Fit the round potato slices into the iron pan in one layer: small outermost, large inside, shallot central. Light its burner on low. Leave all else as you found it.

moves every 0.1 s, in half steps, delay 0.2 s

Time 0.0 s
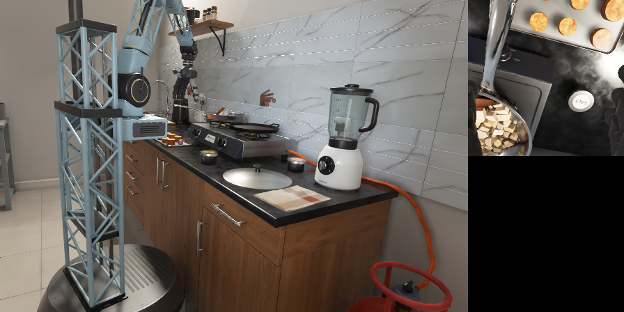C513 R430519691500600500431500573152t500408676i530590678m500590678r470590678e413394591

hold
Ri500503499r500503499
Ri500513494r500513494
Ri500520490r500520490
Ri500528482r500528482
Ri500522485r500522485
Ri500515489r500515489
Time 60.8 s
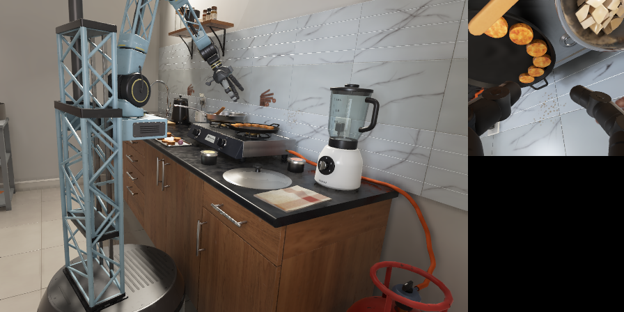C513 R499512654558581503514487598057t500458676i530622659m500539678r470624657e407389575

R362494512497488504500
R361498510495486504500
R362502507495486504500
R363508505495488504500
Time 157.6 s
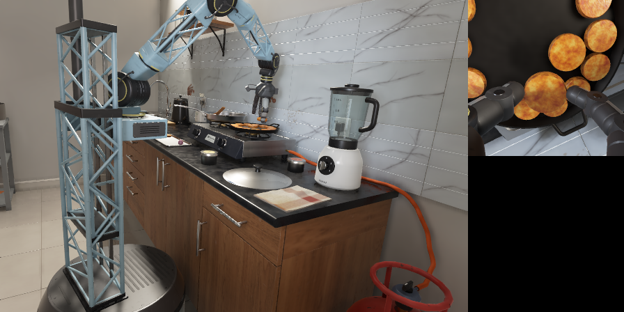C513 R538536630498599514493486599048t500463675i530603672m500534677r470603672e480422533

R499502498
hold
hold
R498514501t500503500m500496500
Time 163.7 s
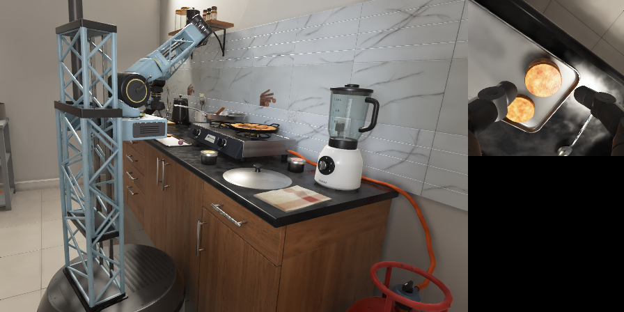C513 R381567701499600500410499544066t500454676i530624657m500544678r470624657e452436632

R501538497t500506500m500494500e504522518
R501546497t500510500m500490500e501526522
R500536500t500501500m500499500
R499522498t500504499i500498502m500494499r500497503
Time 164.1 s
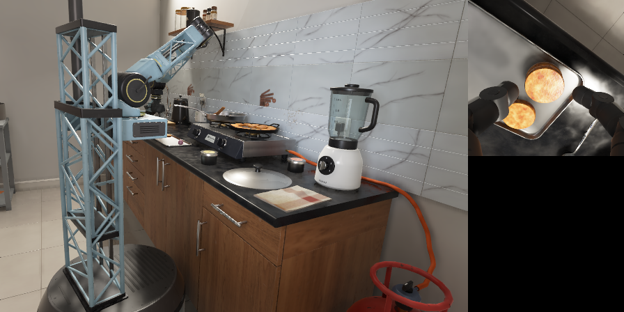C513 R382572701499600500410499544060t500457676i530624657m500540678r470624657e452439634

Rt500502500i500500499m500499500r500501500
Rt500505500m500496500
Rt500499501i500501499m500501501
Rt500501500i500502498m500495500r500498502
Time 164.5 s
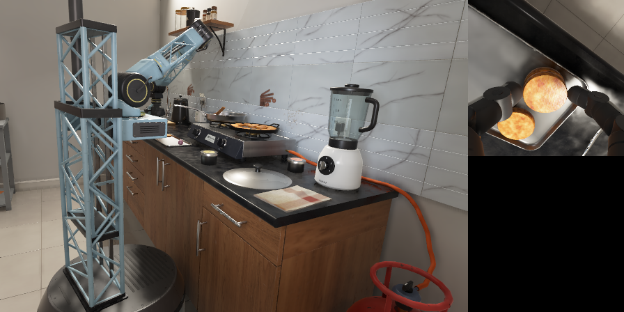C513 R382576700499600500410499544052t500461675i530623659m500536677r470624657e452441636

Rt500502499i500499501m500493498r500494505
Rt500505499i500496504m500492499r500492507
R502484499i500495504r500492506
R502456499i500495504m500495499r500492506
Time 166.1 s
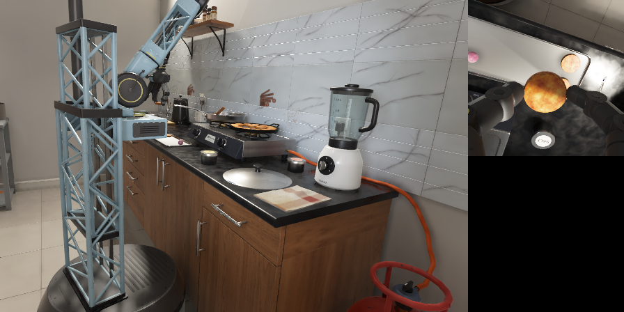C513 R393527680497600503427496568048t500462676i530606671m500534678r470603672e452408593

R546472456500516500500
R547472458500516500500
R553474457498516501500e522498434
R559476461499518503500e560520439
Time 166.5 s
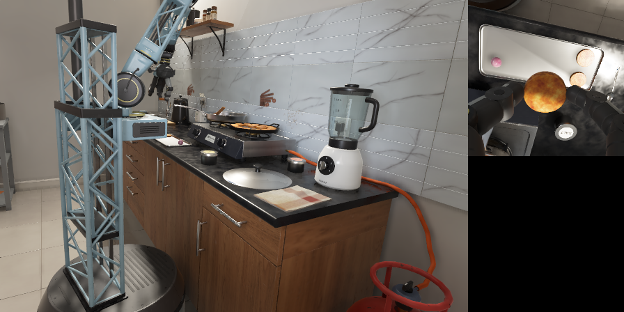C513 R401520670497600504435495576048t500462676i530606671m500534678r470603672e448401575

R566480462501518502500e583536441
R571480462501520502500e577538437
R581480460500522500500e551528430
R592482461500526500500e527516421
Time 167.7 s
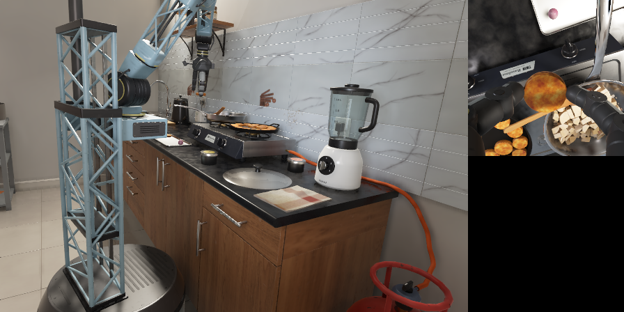C513 R458509647498599510483490598048t500462676i530606671m500534678r470603672e465409530

R633506464501530497500
R632512460501528497500e510516475
R629524459501528497500e519520480
R627540460502526499500e527526483
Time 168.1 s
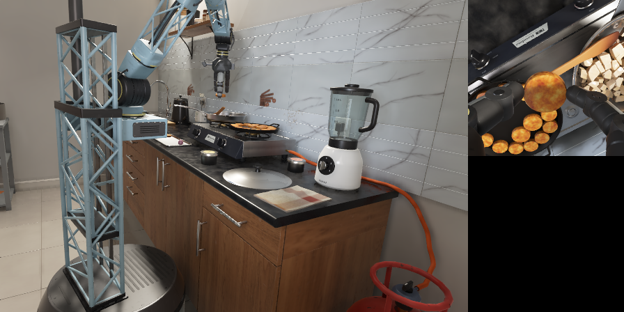C513 R484509640500599512504488599048t500462675i530606671m500534678r470603672e465411522

R612564465501522497500e532526494
R588588472501520497500e536530501
R560598481501516497500e537528507
R535596490501512497500e530524512
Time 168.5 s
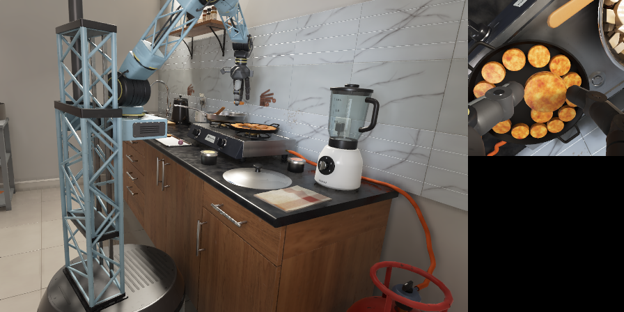C513 R508518633502599513520487597048t500462675i530606671m500534678r470603672e470416519

R514578498501506497500e525518515
R504558500e517512512
R499534503e511506508
R498516501e504502505
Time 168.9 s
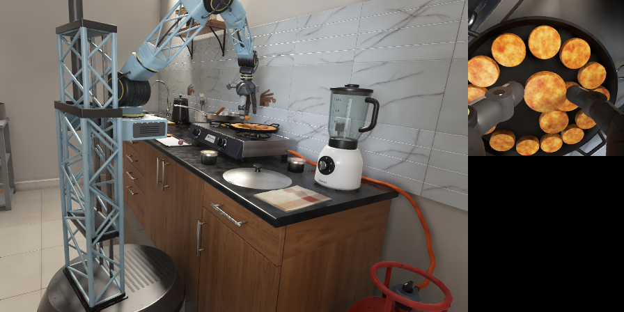C513 R515535630503599513528487595048t500462675i530606671m500534678r470603672e477422520

Re501500502
hold
hold
R496516502t500503500i500505497m500495499
R494528501t500501500i500502499m500498500
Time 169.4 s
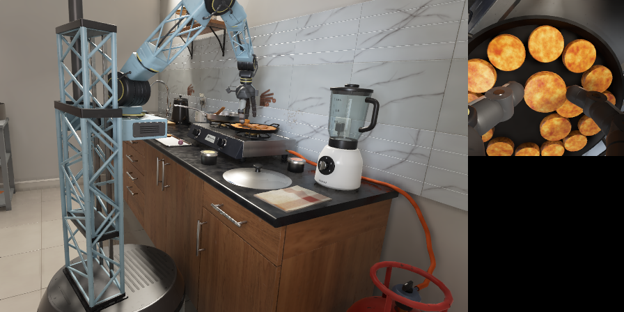C513 R515539630503599513527486595048t500462675i530606671m500534678r470603672e479423521

R494524501t500499500i500501500m500501500
R498508501i500499501
R500500500t500499500m500501500
Rt500499500m500501500
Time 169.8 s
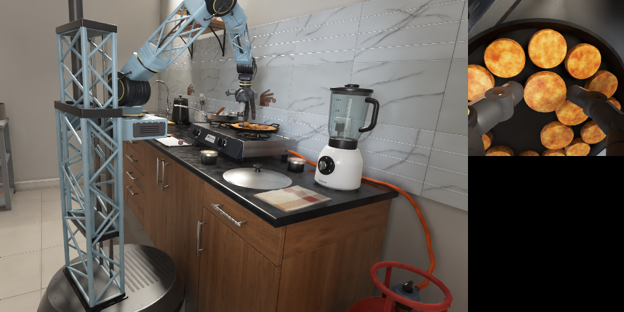C513 R514543630503599513527486595050t500462676i530608671m500535678r470603672e480424522

Rt500497500i500501499m500503500r500501499
Rt500493500i500507495m500507500r500508495
Rt500495500i500512492m500507500r500515491
Rt500496500i500512491r500516490
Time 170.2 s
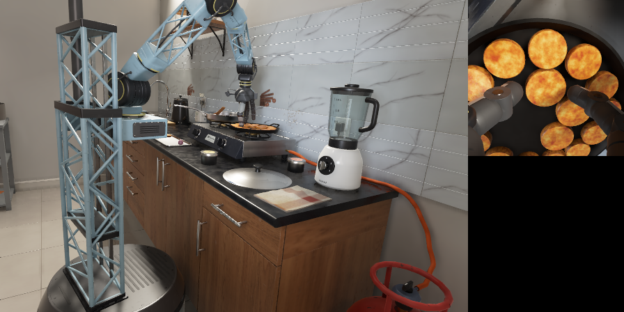C513 R514543630503599513527486595053t500460676i530606671m500536678r470603672e480424522

Rt500500501i500510492m500501500r500513491
R498482501t500498500m500502500r500508494
R496454500e482486491
R486420507i500505496r500502498e468474488
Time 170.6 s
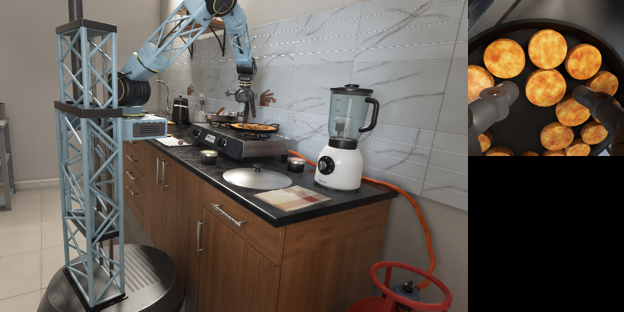C513 R514543630503599513527486595064t500456676i530617664m500542678r470620661e480424522

R469394514500498500500i500505496r500502498e457464494
R449386528498496501500i500505496r500503497e452456505
R427394541496494502500i500503497e453456518
R412416552496494502500e459460530
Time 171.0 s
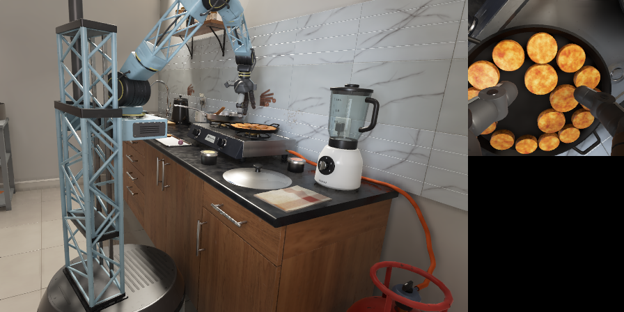C513 R512529632504599513527486595066t500454676i530622660m500544678r470622659e474419521

R398432561496494502500e463464539
R389448565496492502500e469468548
R386462569496492502500e475472554
R386474573496492502500e480476560
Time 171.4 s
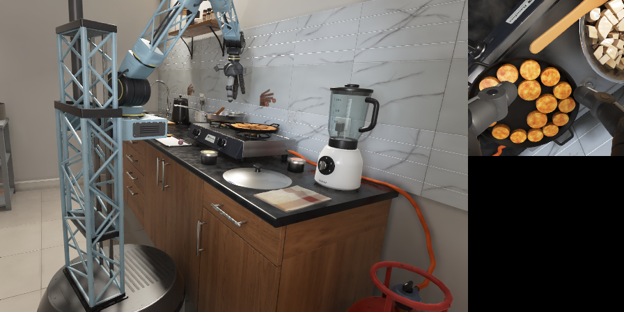C513 R495511641503599511523488597066t500454676i530624657m500544678r470622659e465410526

R385482574497492504500
R387490575497490504500
R393496573497490504500e489488576
R401506571498492501500e494494576
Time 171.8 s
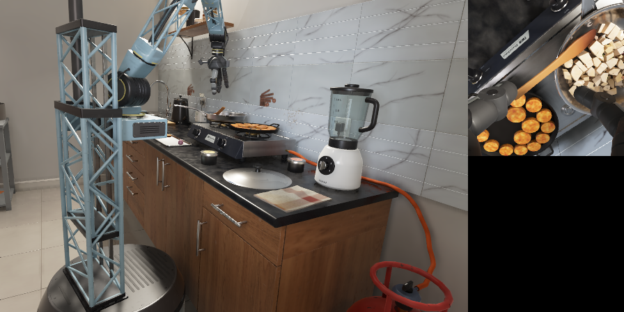C513 R473505655502600509518491598066t500454676i530625657m500544678r470622659e460405538

R407512566498492501500e502502574
R411518564498492501500e520516577
R413524563499492503500e551538580
R417530563498492501500e558550586
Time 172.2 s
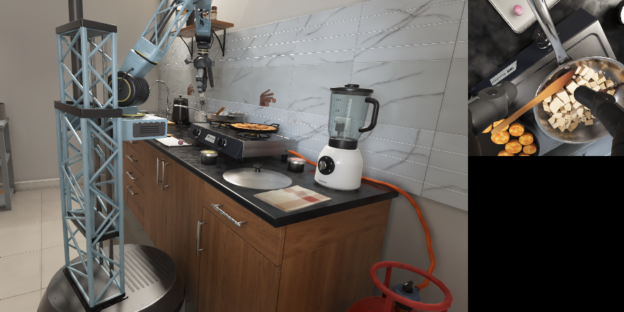C513 R452506669502600507512493599066t500454676i530625657m500544678r470622659e458403554

R419536562498492501500e536542591
R416540561498494501500e507528594
R417546559498494501500e493522594
R421552557498492501500e491526595
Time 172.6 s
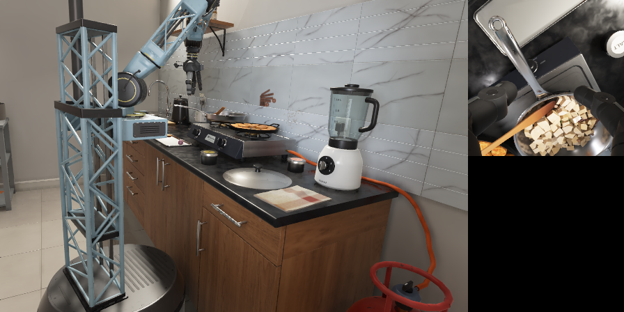C513 R436511681501600505507495600066t500454676i530625657m500544678r470622659e466411571

R423556558498492501500e490530597
R421566557498492501500e488536601
R421576557500494500500e484542602
R425590553500494500500e484550602
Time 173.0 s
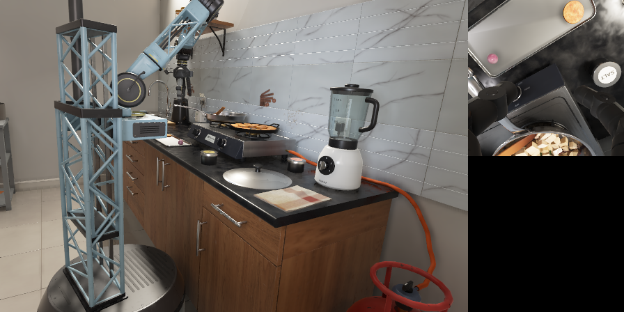C513 R420521693500600502502498600067t500454676i530625657m500544678r470622659e465416591

R431602550500492500500e485556600
R443612542500492500500e475552593
R457618531500494500500
R471614518500496500500
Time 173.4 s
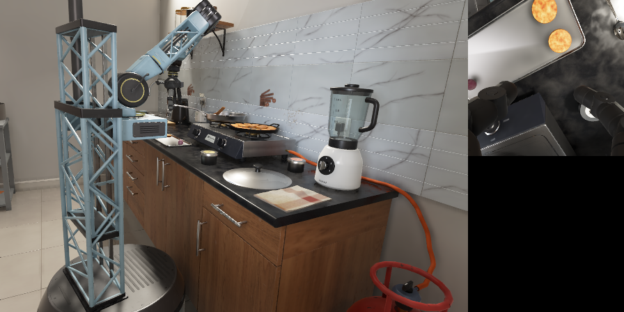C513 R405538704500600500497500600067t500454676i530625657m500544678r470622659e461426613

R485602509
R492582506501498502500e502540537
R496558502e505530524
R502536499e504520514
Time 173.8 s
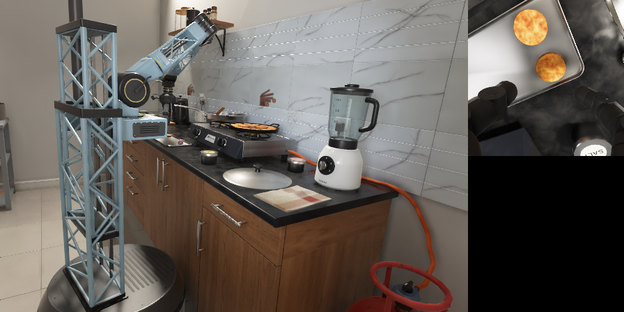C513 R398561709500600499494501600067t500454676i530625657m500544678r470622659e457436628

R502516499e502506504
Re500502500
hold
hold
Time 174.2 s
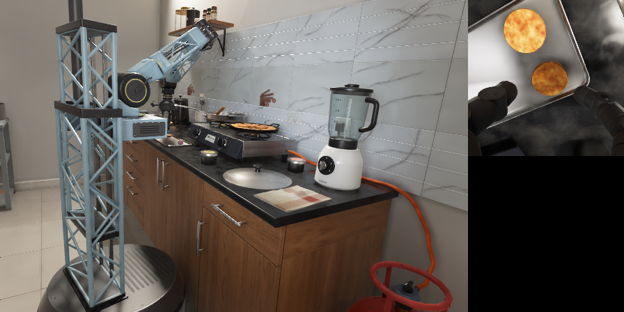C513 R397569709500600499494501600067t500454676i530625657m500544678r470622659e458441631

R496520502500510500500t500501500m500499500r500503497
R493540503500518500500t500503500i500499501m500496500r500502498
R493550503t500501500i500501500m500499500r500503497e492522526
R497542504502506499500r500504496e498522519
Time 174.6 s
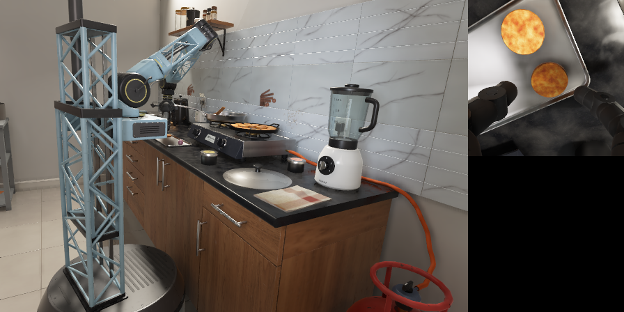C513 R397572709500600499498501600066t500454676i530625657m500543678r470622660e458441632

R502524499
Ri500499501
R499502498r500503497
hold
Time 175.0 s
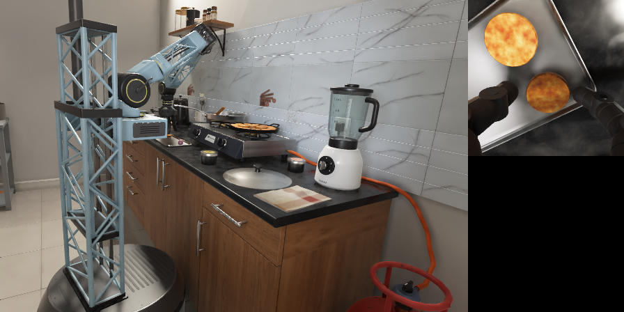C513 R397578710500600500502500600064t500455676i530625657m500542678r470621660e457445636

R500502500
Rt500503500m500497500
Rt500507500m500493500
Rt500510500m500490500
Rt500503500m500496500
Rt500506499i500496504m500492499r500499500
Rt500506499i500492507m500493499r500496503
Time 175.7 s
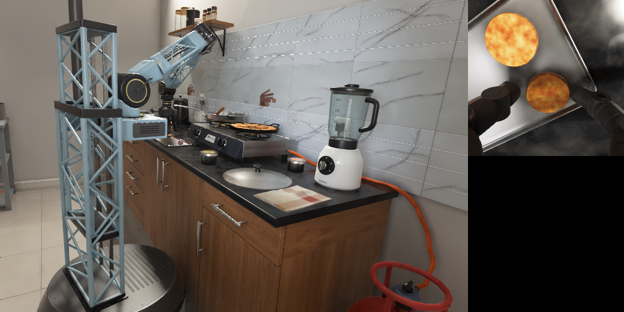C513 R397578710500600500502500600055t500459676i530624657m500538678r470620661e456445636

Ri500491507r500495504
Rt500506499i500492506m500494499r500497502
Ri500494504m500494499r500499501
Ri500492505
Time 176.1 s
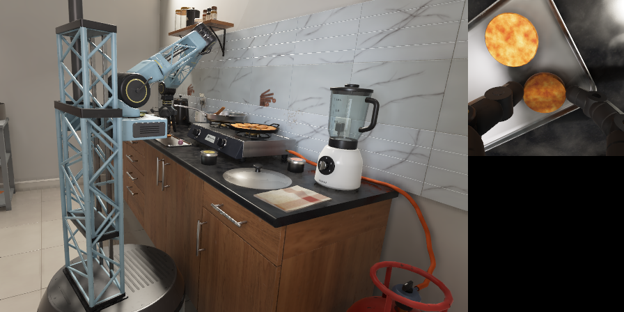C513 R397579710500600500502500600049t500462676i530618663m500534678r470613666e456445636

Ri500492505r500501499
Ri500492505
R500500500i500493504
R500494500
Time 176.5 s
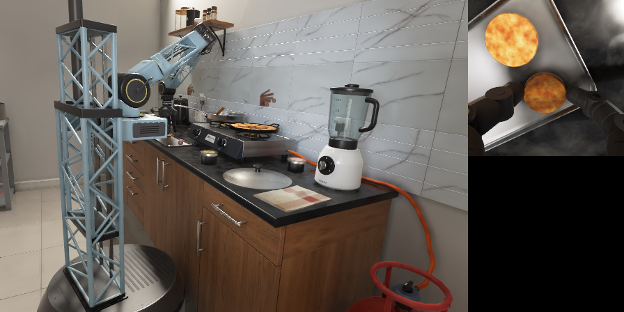C513 R397579710500600500502500600048t500462675i530609669m500534678r470611668e456445636

R500482500i500496502m500493499
R500464500
R501440497500498500500
R500416496e504460465
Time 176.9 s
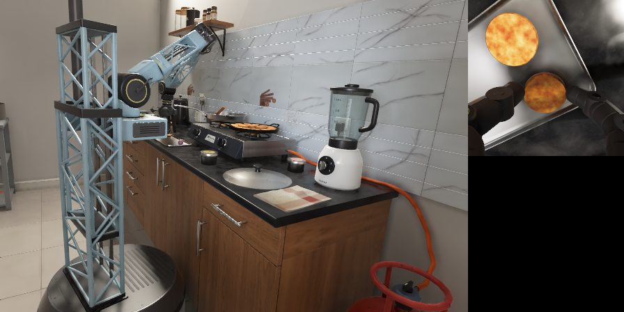C513 R397577710500600500502500600047t500463675i530602673m500534678r470607671e456444635

R504390489500494500500e507450450
R505374482500490500500e506440438
R508368470500486500500e506434424
R511370457501484502500e507434417
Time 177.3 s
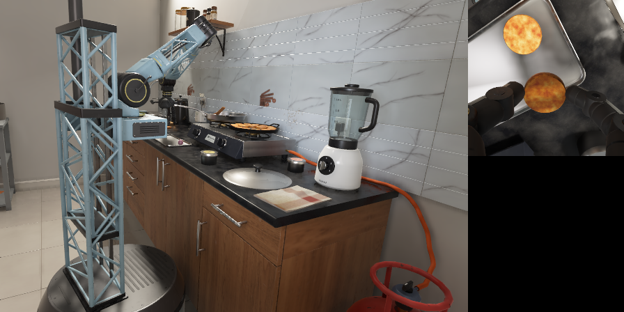C513 R397562709500600500500500600047t500463675i530601673m500533678r470607671e457436628

R517378441501482502500e512434404
R521388428502482499500e513438397
R525410422502482499500
R530432422500484500500
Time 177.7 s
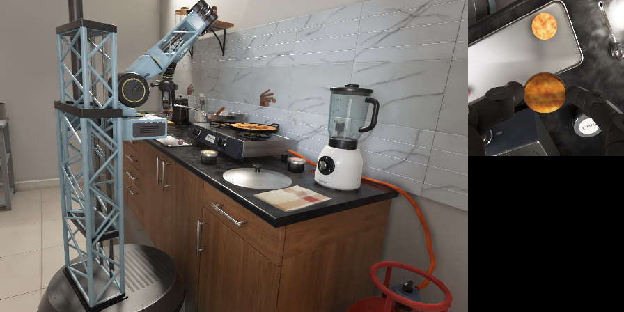C513 R399537701499600502490498599047t500463675i530601673m500533678r470607671e458423611

R530446424499484503500
R532458427498484501500e503464408
R533466429500486500500e505472412
R534472431500486500500e500474411
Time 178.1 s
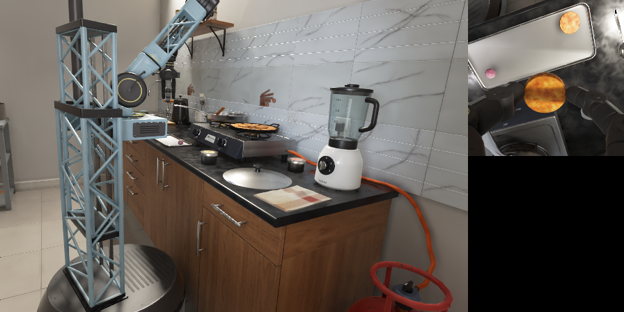C513 R404522686499600504478496597047t500463675i530601673m500533678r470607671e460413590

R539476433501486502500e505480412
R544480433501486502500e515492415
R545484435500486500500e530506418
R550486432500486500500
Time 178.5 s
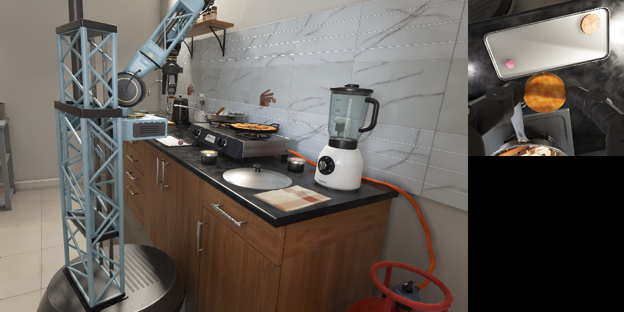C513 R410516672499600505468495595047t500463675i530601673m500533678r470607671e461407572

R555488430500484500500
R560490430500482500500
R570494427501482502500e558546407
R581498422501480502500e563558395
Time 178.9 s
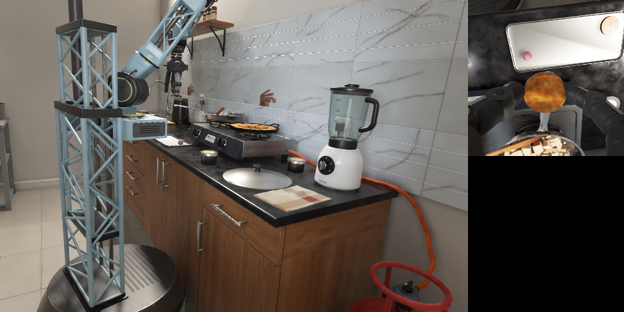C513 R420513659498600506459494591047t500463675i530601673m500533678r470607671e467409554

R592502415501478502500e562570387
R601506413500476500500e554576384
R606510415500474500500e548584385
R612514419500474500500e541586390
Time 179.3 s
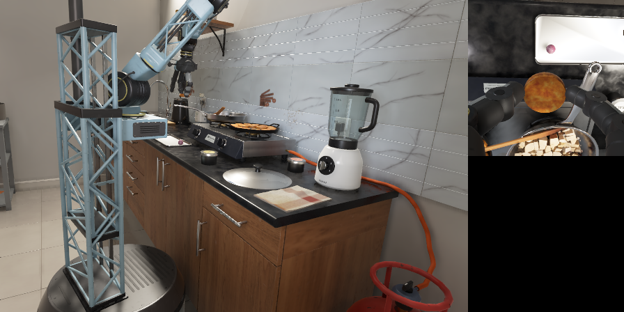C513 R435512643496600507446492584047t500463675i530601673m500533678r470607671e479420532

R614516422501476502500e533588396
R616520428500476500500e526586406
R618522431500478500500e518584416
R620524435500478500500e514580427
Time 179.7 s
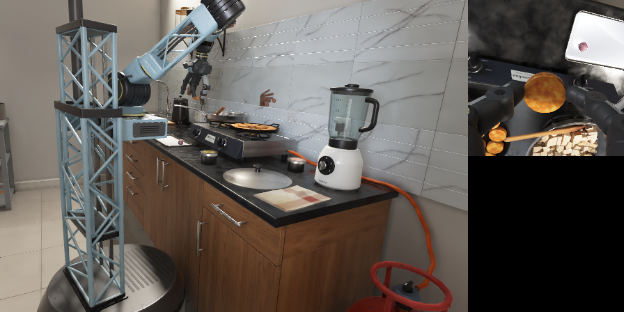C513 R456514627493599508432490573047t500463675i530601673m500533678r470607671e487438509

R621526437500478500500e510576438
R623530442500480500500e511574448
R624534448498480501500e512568459
R626538458497482499500e516562477
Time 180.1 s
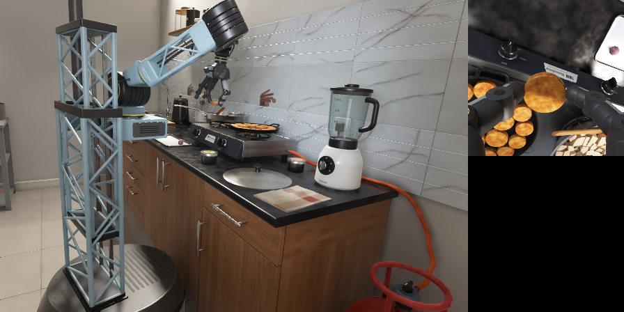C513 R480518614490599508422487561047t500463675i530601673m500533678r470607671e491455492

R625544474499484498500
R616554498499486498500
R598558525499488498500e541544540
R565556549499490498500
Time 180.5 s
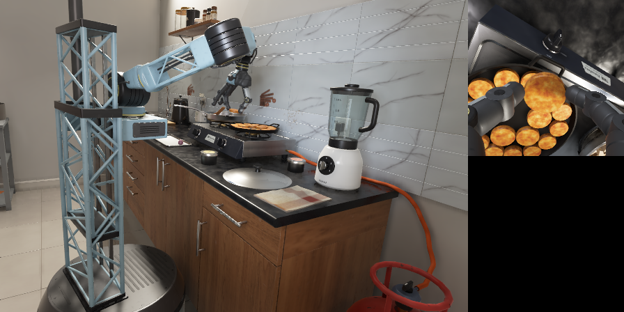C513 R504525605488599507415486550047t500463675i530601673m500533678r470607671e494469486

R533548557499494498500
R512536550
R503524534
R501514517
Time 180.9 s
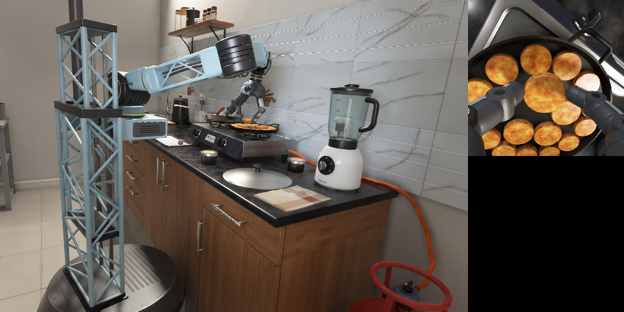C513 R519535611487599506411485544047t500463675i530601673m500533678r470606671e501477495

R499504507
hold
hold
R501514497t500504500i500499500e502516495
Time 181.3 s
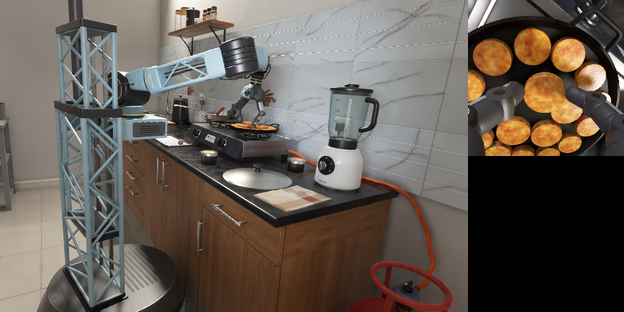C513 R519539616488599506411486544047t500463675i530601673m500533678r470606671e503477499

R504528494t500502500m500497500r500502499
R502526495t500499500i500501500m500501500r500501500
Ri500501500
R498500501t500499500m500501500
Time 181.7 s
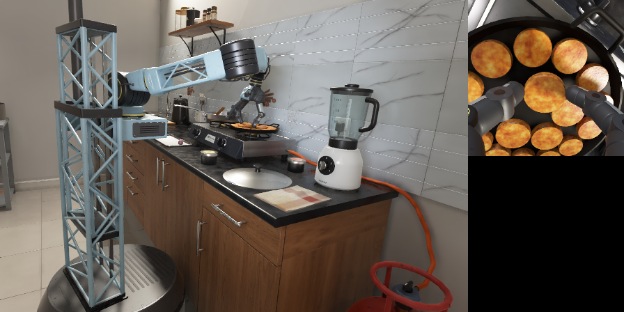C513 R519541615488599506411486544048t500463676i530600674m500533678r470607671e504480498

Rt500498500i500502499m500502500r500502499
Rt500494500i500513492m500506500r500508494
Rt500493500i500516490m500508500r500511492
Ri500516489m500507500
